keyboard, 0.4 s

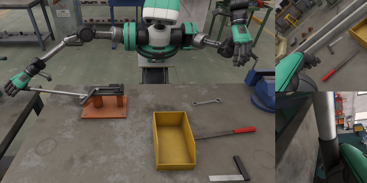R -719 658 782, -70 70 -10, -6 -19 -98, 18, tips 15 32 124, 21 64 125, 4 65 125, -12 65 122, -27 67 109. L 420 381 709, 0 100 -1, -2 1 100, 96, tips 15 12 123, 21 -106 124, 4 -106 125, -13 -107 122, -28 -104 102. Camera 707, 0 64 77, 100 0 0

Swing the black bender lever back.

R> x12 thumb 0 -2 1
